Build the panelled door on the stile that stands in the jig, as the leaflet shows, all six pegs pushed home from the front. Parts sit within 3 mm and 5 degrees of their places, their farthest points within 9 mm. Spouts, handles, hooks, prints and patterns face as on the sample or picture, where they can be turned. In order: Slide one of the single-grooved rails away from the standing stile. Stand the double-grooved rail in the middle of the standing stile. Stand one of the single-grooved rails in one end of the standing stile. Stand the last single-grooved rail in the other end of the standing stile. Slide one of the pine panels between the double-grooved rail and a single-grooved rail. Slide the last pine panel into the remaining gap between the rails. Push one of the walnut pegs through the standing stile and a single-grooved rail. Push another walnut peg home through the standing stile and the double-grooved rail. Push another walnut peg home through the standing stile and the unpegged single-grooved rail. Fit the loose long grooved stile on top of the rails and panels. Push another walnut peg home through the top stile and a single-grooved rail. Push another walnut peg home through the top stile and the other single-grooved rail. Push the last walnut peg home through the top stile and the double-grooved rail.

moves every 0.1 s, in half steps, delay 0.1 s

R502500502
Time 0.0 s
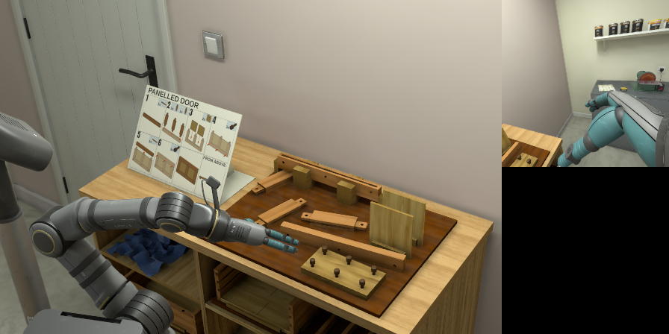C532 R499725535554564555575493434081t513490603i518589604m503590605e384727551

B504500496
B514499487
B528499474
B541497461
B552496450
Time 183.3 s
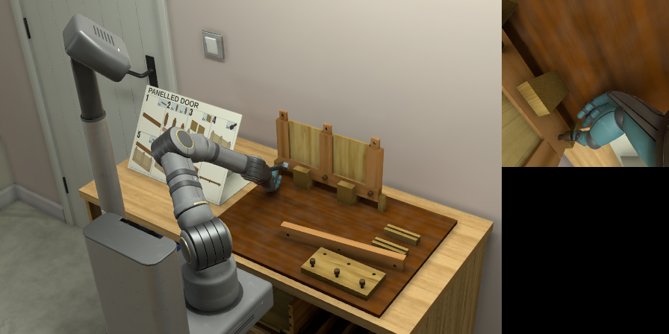C532 R502804715534512593492599490017t510524604i520556605m505550604e439727631

R511510513481500513500t505494501m500523501
R510510508486500509500t505494500m500522500
R506512506t505495500m500520500
hold
Rm501519500
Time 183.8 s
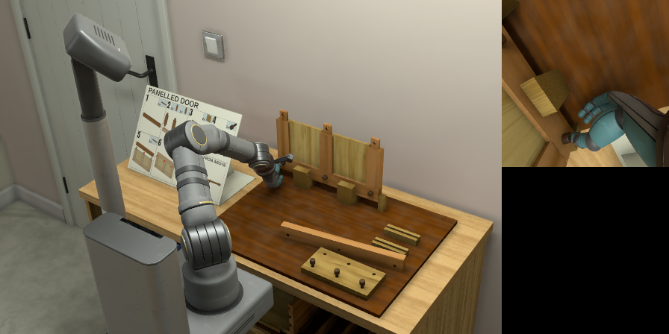C532 R503804716532525591484597479026t512520604i520558605m505558605e448723631

Rt505496501
hold
Rt505496502
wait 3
Rt505495501
R504512502
R500504498
R496492490
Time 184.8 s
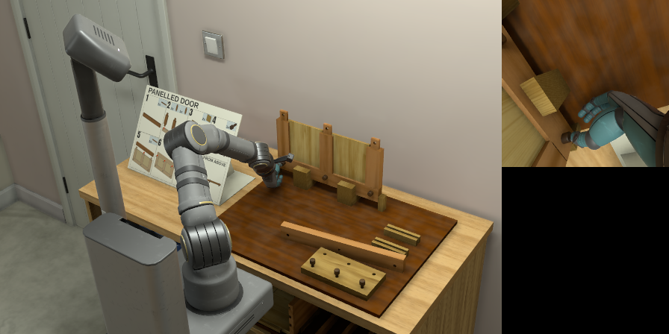C532 R503804716532525591484596479026t512521604i520558605m505560605e448723631

R489478471502504502500m501516500
R484470453506512506500t503496501m500512500
R490470446511522513500t498501500m500504500
R504480446515530519500t496503499m500489500
R516492453517536523500m500485500
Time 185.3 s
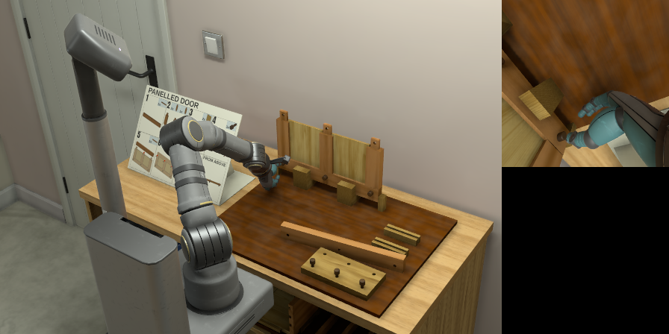C532 R501799709538523589478596484038t516517605i520558605m506575605e446717625

R522498455517538523500t498505499m499500500
R522498455517538523500t500512497i499495499m499501499
R522498455517538523500t499500500i500501500m500495500
R522498455519538523500t499500500i499500500m500494499
R522498455517538523500t499494501i500504500m500493500
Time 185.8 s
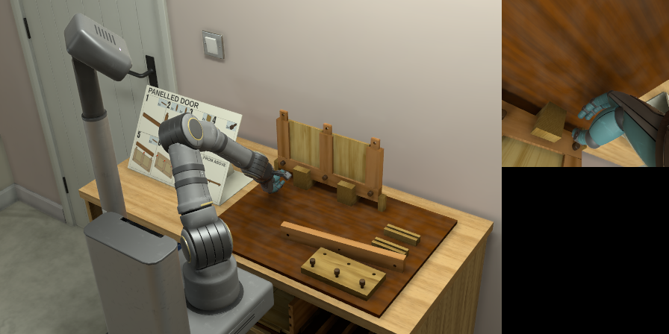C532 R506799699558521579460592505024t513524604i520557605m505564605e447712620

R522498455517536523500i500502500m500497500
R522496457517536523500t500497500e493492488
R522496457519538523500t500498500
R522496457519538523500i500501500
R524498455517538523500
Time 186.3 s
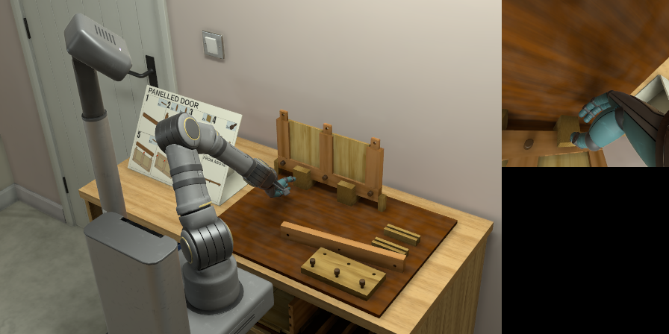C532 R511798689574523563450581529028t512519604i520559605m505560605e445710617

R524498455517538523500t500499500m500501500
R524496455517538523500
R524496457517538523500
R524496457517538525500
R524496455517538525500
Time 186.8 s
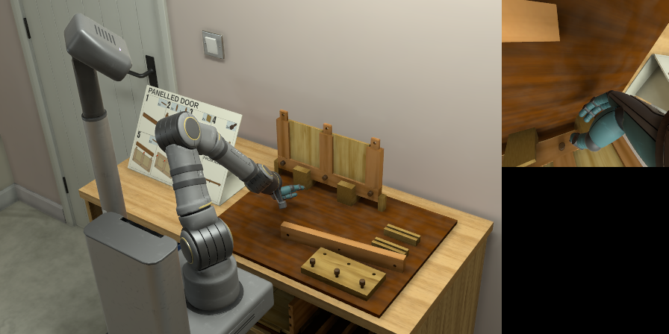C532 R516798679585530544449567554030t512518604i520560605m505561605e446707614

R524496455517538523500
R524496455517538523500t500499500i500501500
R524496455517536523500
R526496455519536523500m500501500
R528496455519538523500
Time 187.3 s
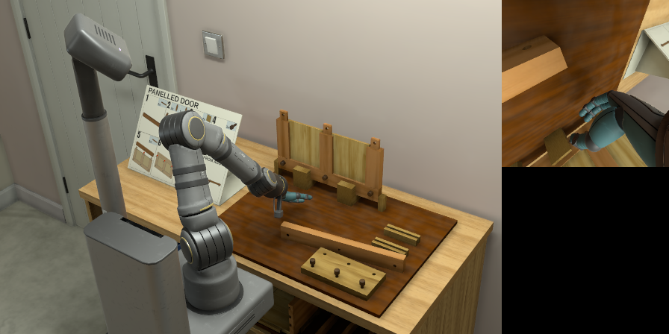C532 R521797668588541524457550575031t512518604i520561605m505561605e449704610

R526496455517538523500
R526494455517538523500
R526494453517538523500
R528494453517538523500
R528496453517538525500t500499500
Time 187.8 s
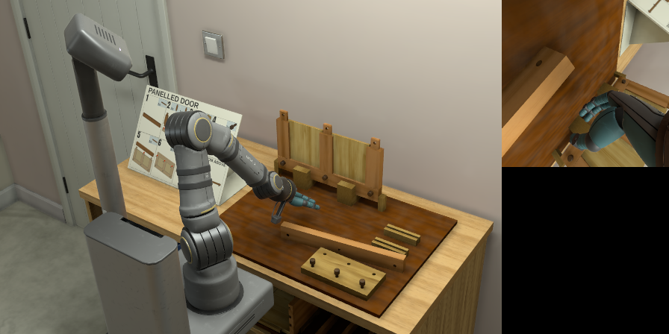C532 R526796658584554506473533590031t512518604i520561605m506562605e454701604

R528496453517536525500
R528496453517538523500i500501500
R528494453517538523500
R528494453517538523500m500501500
R530494453517538523500
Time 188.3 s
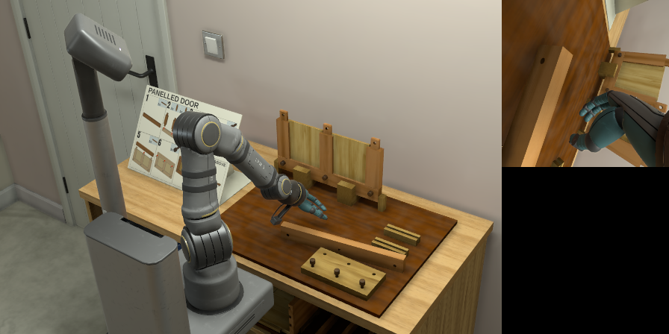C532 R532796647573568491495518598033t512517604i520562605m506562605e459698597

R530496451517536523500
R530496451517538523500
R530496451517538523500t501499500i500501500
R530496451517538523500
R530496453517538523500
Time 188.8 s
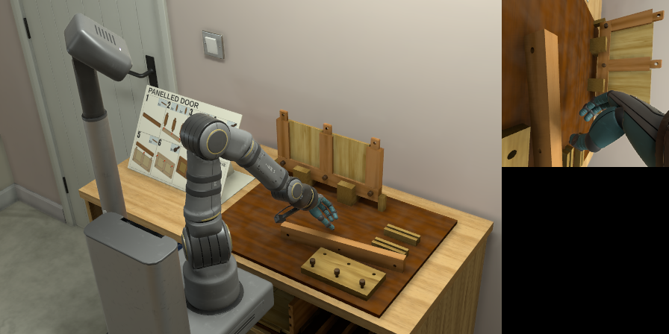C532 R537795637556581483521506598034t513517604i520563605m506562605e464696590

R528498455517536523500
R526502459517536521500
R519510471513530519500
R511518484511524515500
R504516496508514510500
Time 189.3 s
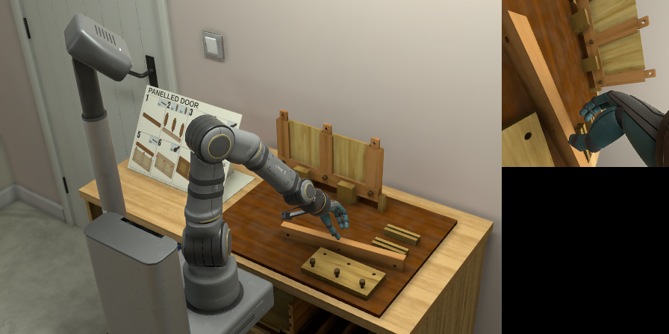C532 R542796628538591481544500590034t513516604i520563605m506562605e467696586

hold
hold
hold
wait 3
R502516500
R502530500
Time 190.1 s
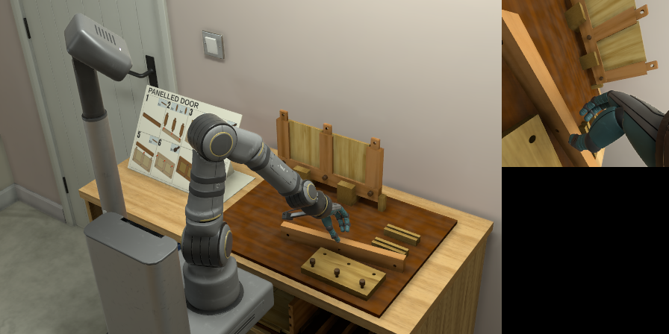C532 R542798628534592482548500588034t513516604i520563605m506562605e468696588

R502540500
R502536502
R500526500
R500516500t500502500i500498500m500497500
Rt500504500i500496500m500495500
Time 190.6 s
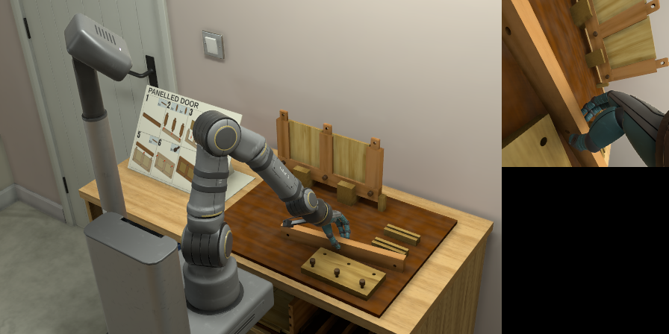C532 R542805628534592482548500587034t513516604i520563605m506563605e470699597

R502504500t500504500i500496500m500495500
Rt500504500i500496500m500495500
Rt500503500i500496500m500495500
Rt500503500i500496500m500495500
Rt499499500i500496500m500495500
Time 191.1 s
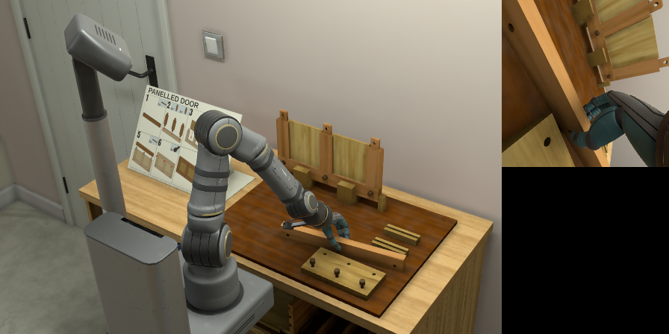C532 R542806628534592482548500587024t513521604i520558605m506556605e470699598

Ri500496500m500494500
Ri500496500m500500499
Rt500499500i500496500m500501499
R500486500i500496500
R500464500
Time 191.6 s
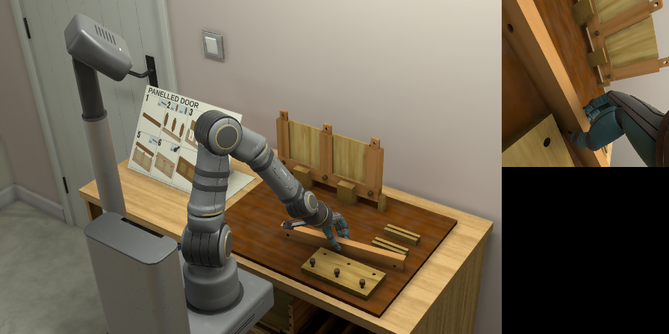C532 R542806628534592482548499588021t513519604i520552605m506552605e470699598

R500434506498502500500t501509499i499497499m500496499
R497406516496504502500t501517496i499495497m499493497
R493390532492506506500t502522493i498492496m499491496
R486388549488510507500t502519494i498490496
R483390563484512509500i498488496m500491496
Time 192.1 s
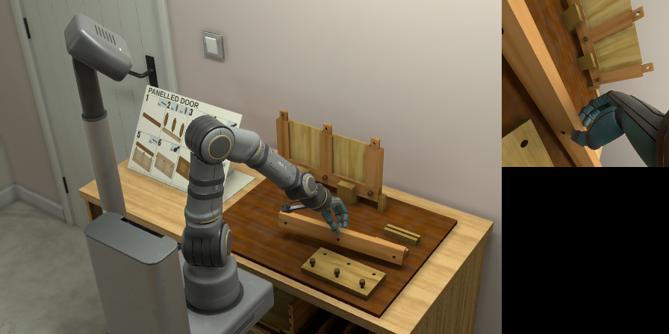C532 R541792630533592479550502587016t513523604i520552605m505550604e466696583

R481394573484514509500
R480396579486512509500
R482400581488512507500
R484406587490510506500
R488412594492508504500
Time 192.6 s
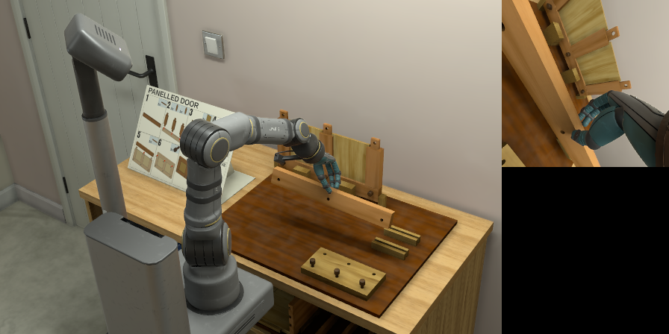C532 R537769645525591467557514581016t513523604i520551605m506550604e465695582

R493420600496508502500
R499426606500506500500e496520594
R505434610504504498500e498528598
R509440615506502494500
R513448617508500492500
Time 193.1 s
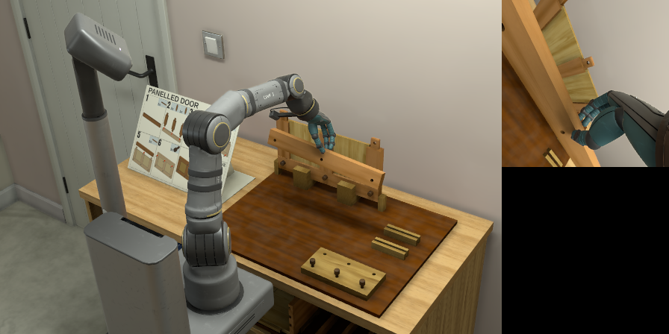C532 R535752666521590463561518577016t513523604i520551605m506550604e464699600

R517454617512498491500
R519460617514498491500
R519466617517496489500
R515484601517496489500
R511508575514496491500
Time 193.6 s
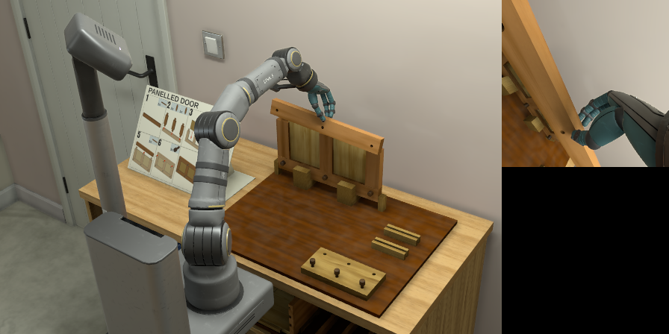C532 R538742692526592470562508578015t513523604i520551605m506550604e469710619

R506518540
R503514516
hold
hold
hold
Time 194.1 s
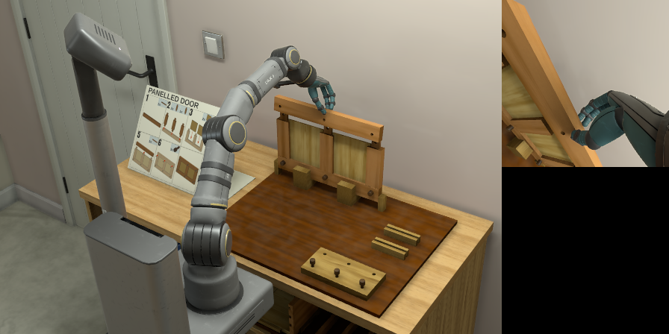C532 R539744702531592476561500580016t513523604i520551605m506550604e472716625

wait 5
Rt500510498i499495499m499496499
Rt499500500i500499500m500499500
Rt500499500i500501500m500501500
Rt501498500i500501500m501502500
Rt501498500i500502500m500504500
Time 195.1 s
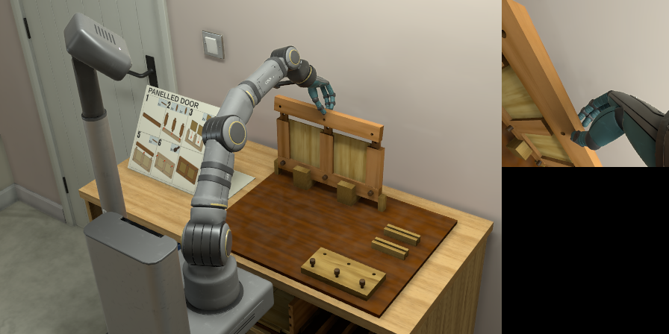C532 R539744702531592476560500580018t513521604i520552606m505550604e472716625

Rt500498500i500503500m500504501
Rt500498500m500504501
Rm500502500
hold
hold
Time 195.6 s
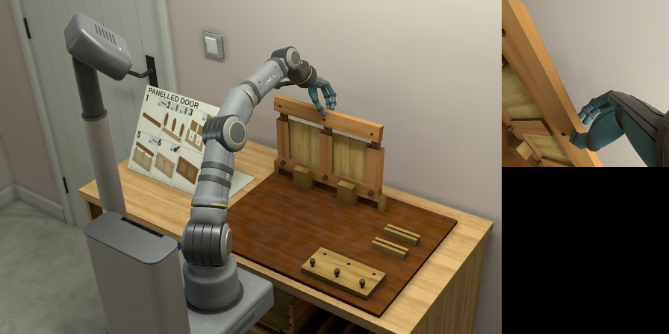C532 R539744702531592476560501580025t513518604i520555606m506555605e472716625

R502502500
R502506498
R500510498
R500512496
R500512498
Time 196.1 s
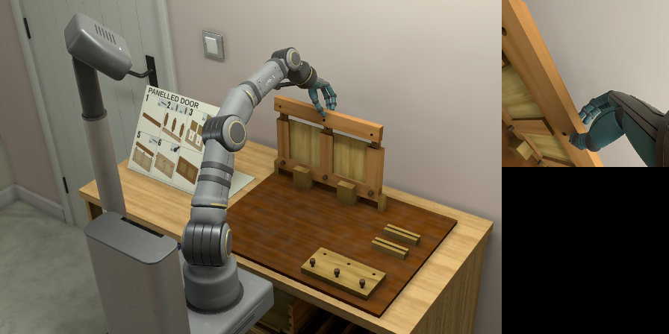C532 R539745702531592476560501580025t513518604i520555606m506555604e471716625

R500514496
R500510498
hold
hold
R502500498
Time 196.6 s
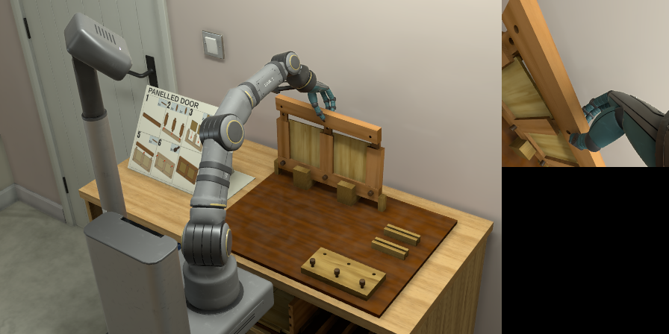C532 R539747701531592476560501580025t513517604i520555606m506555604e470715624

Rt500501500i500494500m500497501
R500500498
Ri500494500m500496501
Ri500494499m500495500
Ri500499499m500495500
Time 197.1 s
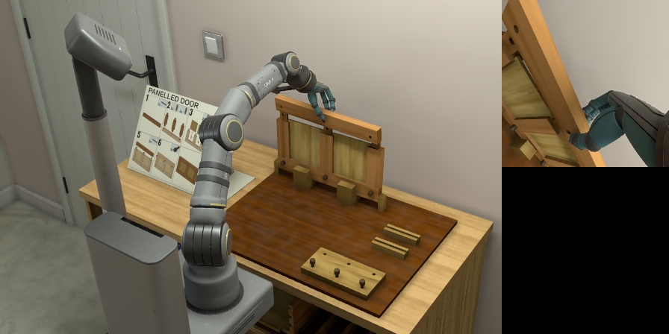C532 R539748701531592476560501580022t513517604i520551606m506552605e470715624

Rm500495500
Rm500495500
Rt500507499i499497499m500498499
Rt501515497i499493498m499496497
Rt502522494i498491497m499493495
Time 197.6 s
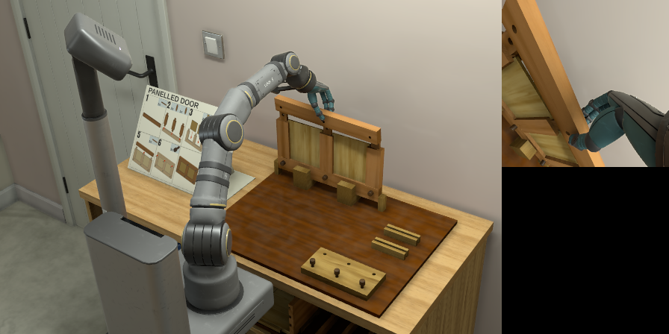C532 R539747701531592476560501580020t513516605i520549605m506547606e470715624

Rt502522494i498490497m499491495
Rm499490495
hold
hold
Rt502521494
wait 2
R502496500496500500500
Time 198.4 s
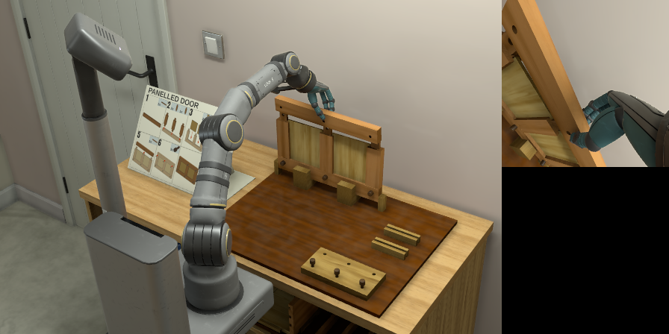C532 R539748701531592476560501580017t513519604i519548605m505547605e470715624

R504494502492500502500
R506494504492498504500
R508498506492494504500
R508500508496492504500
R508500508496492504500
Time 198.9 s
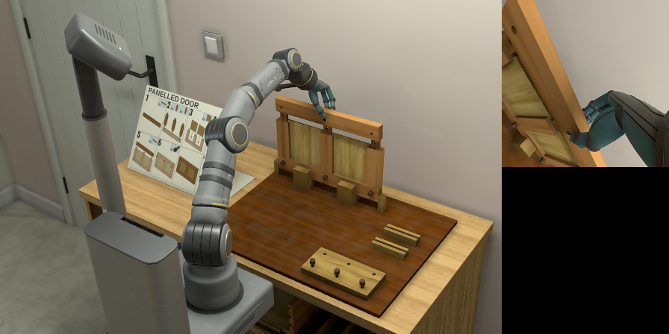C532 R540747702530591472559505581017t513519604i520548605m505548605e473718626

hold
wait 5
Rt501521494i498489495
hold
hold
hold
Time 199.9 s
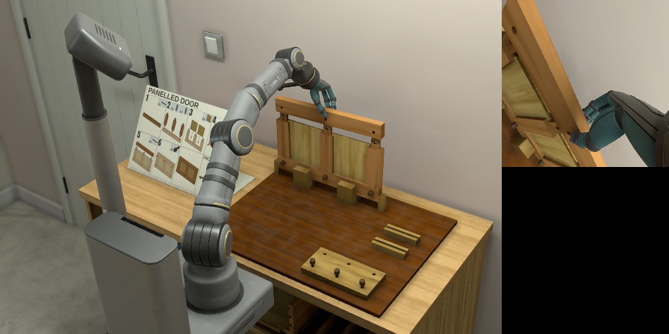C532 R540747703529591472557507582016t512519604i519548605m505547605e476721628

R502498498
R502500496502498502500
hold
R502500496
R502502498502500502500
R502502498
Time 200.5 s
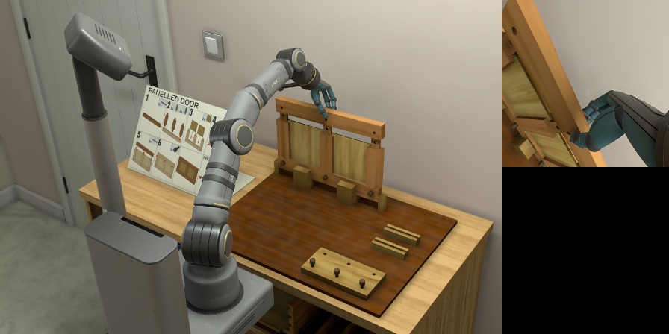C532 R540747703529592473556507583017t512519604i519548605m505547605e476720627

R502506498
R500508500
R500508500
hold
hold
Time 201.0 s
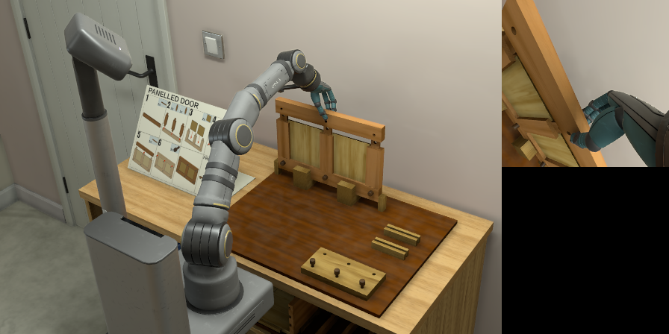C532 R540749703528592473556507583016t512519604i519548605m505547605e475719627

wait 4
R502508498500500502500
R500516498
R500524498
R500526498
R502526498
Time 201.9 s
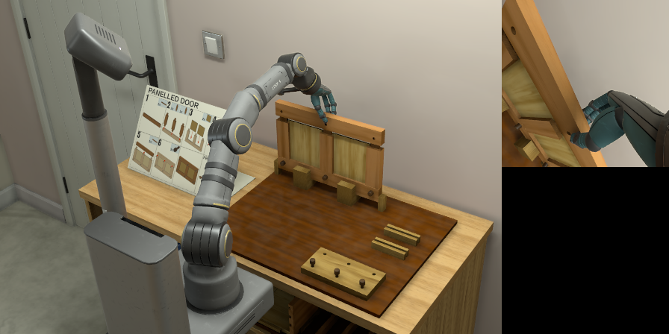C532 R540752703527593473556507583016t512519604i519548605m505547605e475719626

R502524500
R502516500
hold
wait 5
R500502496t501511498i500495498m500495498
R498502494t501500500i500499500m500499500
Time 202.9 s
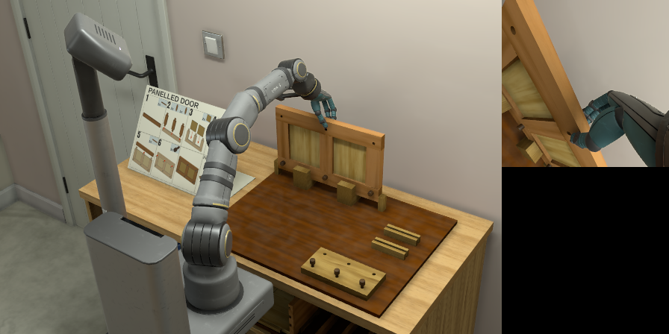C532 R540755703527592473556507583016t512519604i519548605m505547605e474718626

R496502492t500499500i500501500m500501500
R496500492t500499500i499502500m500502500
Rt500499500i500502500m500503500
Rt500498500i500503500m500503500
R500498498t500494500i500512500m500513500
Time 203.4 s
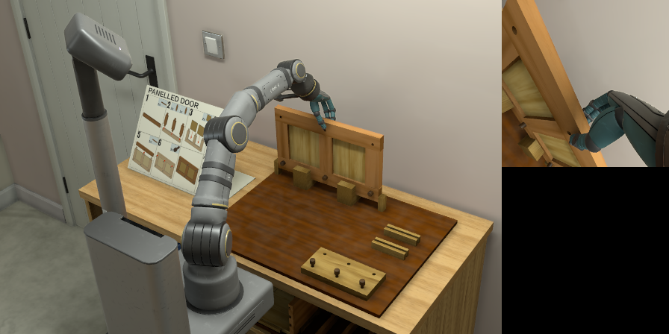C532 R540755702527592473556507583021t512517604i519550605m505550605e473717625

R500498498t500497500i500514500
Rt501500500i501509500m500509500
Rt501503500i501503500
Rt501503500i501499500
Ri500499500
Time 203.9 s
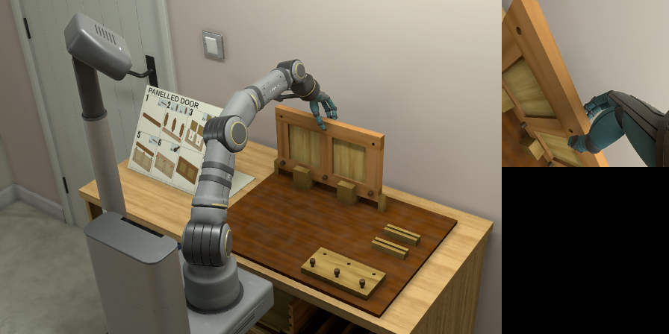C532 R539755701527592473556507583035t513515604i520563605m505562606e472716625

R502494498
R502472498t500501500
R502448494
R503432476498496504500
R506434450496494508500m500499500
R510466416491488512500t500504499i500498500m500497499
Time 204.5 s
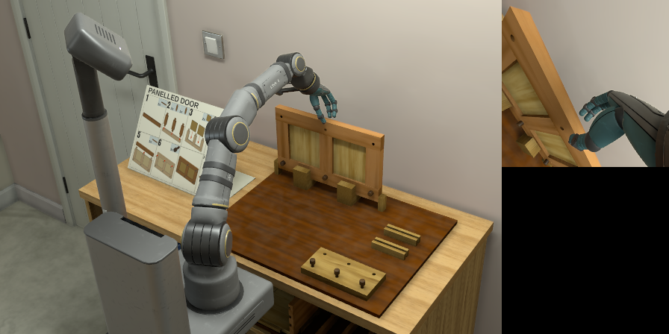C532 R540749700527593473555508583033t513516604i520562605m505562606e474716624

R513506390489484514500t500502500m500498500
R514538376487482515500t500504500m500498500
R514550374489482518500t500500501m500500501
R514554374491482518500m501500500
R514554374493482518500m500499500
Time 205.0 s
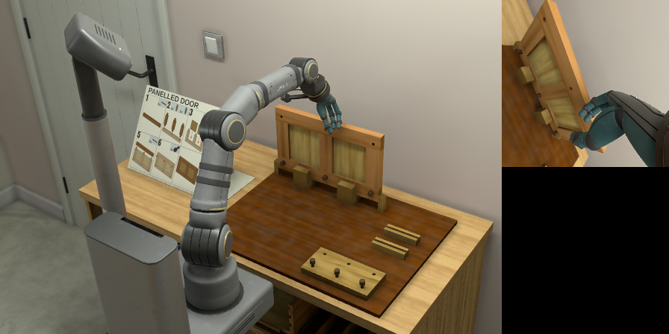C532 R542749679521593470545518587028t513520604i520560605m505560605e472704609

R514554374495482518500i500499500
R514554374497482518500t500501500
R516554377499482516500
R516554375501482516500i500499500
R514556376505482516500
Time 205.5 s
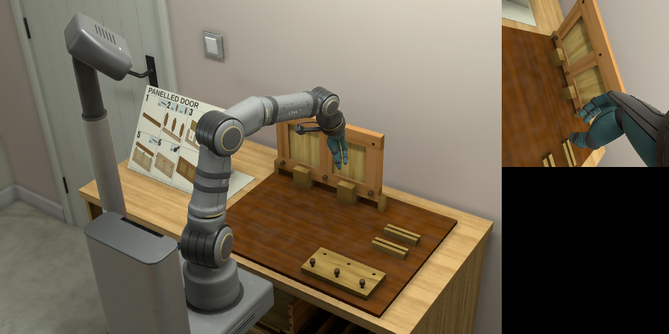C532 R544761652514594469529526592028t513519605i520559605m505559605e471698595

R514558376507480514500t500501500i500499500m500499500
R514558376509480512500
R514558374511480513500t500502500i500499500m500499500
R514558376513480513500
R514560376516478511500i500499500m500499500
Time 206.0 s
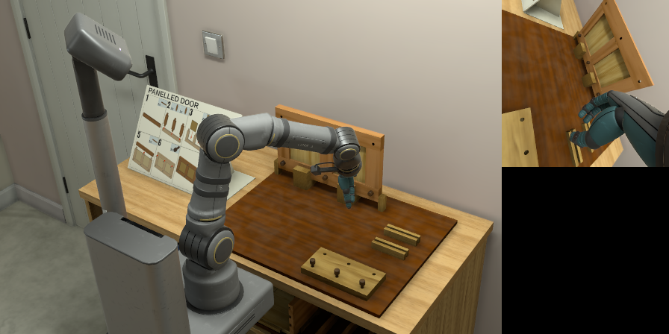C532 R547773625508597476514522597026t513520605i520558605m505558605e473697587

R514562376518478511500
R516562377520478509500t500501500i500499500m500499500
R515564381520476509500e582534508
R513566388520476507500
R510566414518480505500
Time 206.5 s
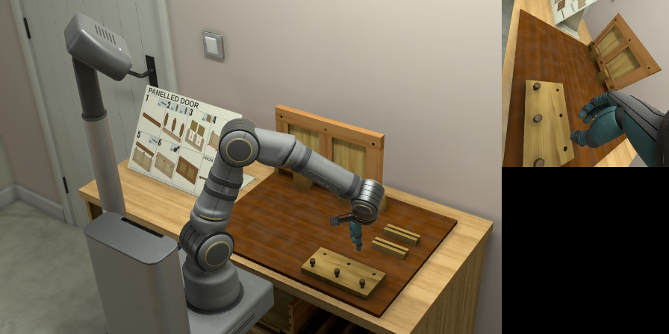C532 R550787599503600491497509600023t513522605i520557605m505557605e485700587

R507560444514486505500
R503540474508492502500
hold
hold
hold
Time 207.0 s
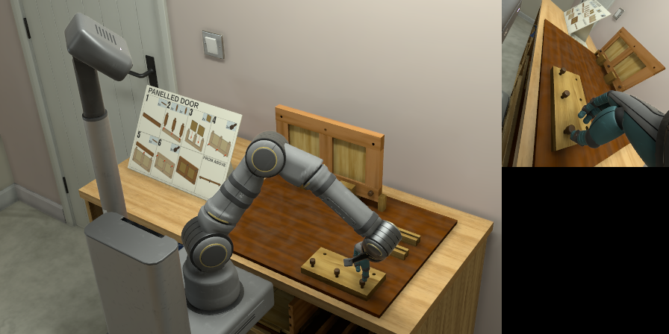C532 R551798587500600500486500599023t513522605i520557605m505557605e497708586

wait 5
R500500502
hold
hold
R500512502
R500522500
R500528500
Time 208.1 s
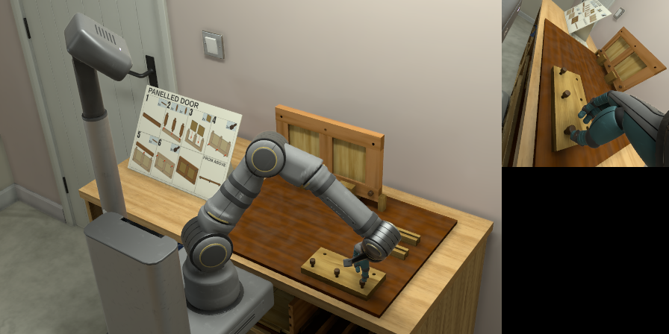C532 R551798587500600500486500599023t513522605i520557605m505557605e497708586

R500526500
R500518502
R500510502t500504500i500498500m500497500
R500504502t500506500i500496500m500495500
R500504500t499506500i500496500m500495500
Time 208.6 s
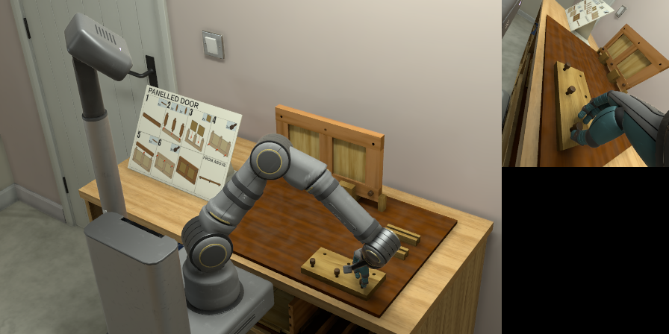C532 R551803588500600500486500599020t513524605i520556605m505555605e500710587

Rt499506499i500496500m500495499
Rt500506499i500496500m500495499
Rt500501500i500496500m500495500
Ri500499500m500501500
Rt501506498i500498499m500499499
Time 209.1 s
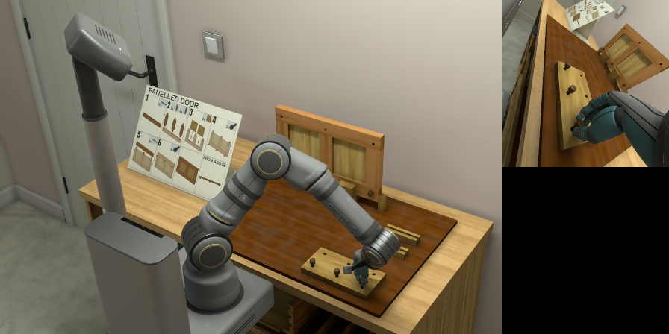C532 R551803587500600500486500599010t512528605i520551605m505549606e500710587

R500496500t501512496i499497499m500497498
R500476502t501513496i499496499m500495498
R498450506t501509497m500496498
R489426528500506494500i499495498
R478416551499516486500
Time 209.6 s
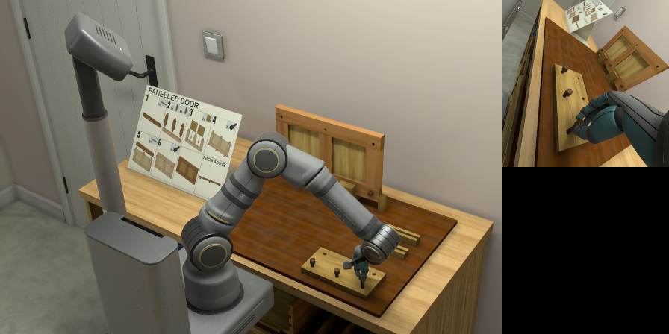C532 R551798588500600500486500599008t513531604i520551606m505550605e498708586

R462422580499524478500
R453432600497528474500
R447444610499528470500
R447448614499526468500
R447450614499522468500
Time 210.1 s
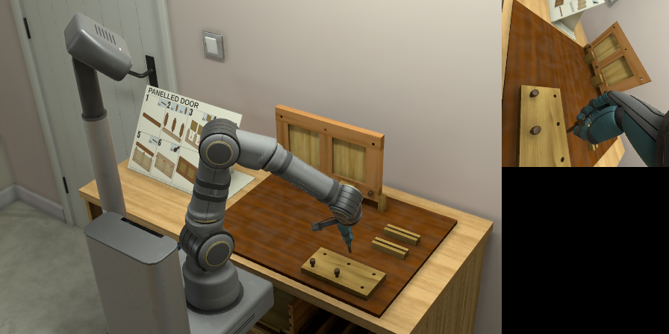C532 R542783606518598497504502600008t513530604i520551605m505549604e473696581

R449450614502518466500
R449450614504514466500
R449454614506510464500
R449456616508506464500
R447460616512502464500
